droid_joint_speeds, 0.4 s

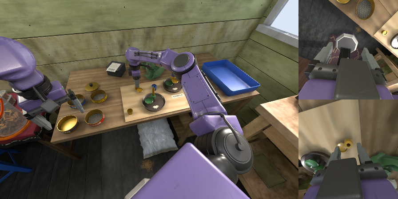R joints 106 35 49 52 -34 -88 -30, 658 -372 65, 0 0 -100, 90 -44 0, 54. L joints 151 10 46 94 -3 -87 74, 472 38 267, 0 0 -100, 0 -100 0, 94. Torso joints 709. Camera 130 -50 603, 50 -42 -76, -63 -77 1

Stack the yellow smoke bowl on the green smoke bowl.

[-0.02, -0.02, 0.01, -0.04, 0.01, -0.01, -0.01, 0.43, 0.00, 0.00, 0.00, 0.00, 0.00, 0.00, 0.00, 0.00, 0.000]
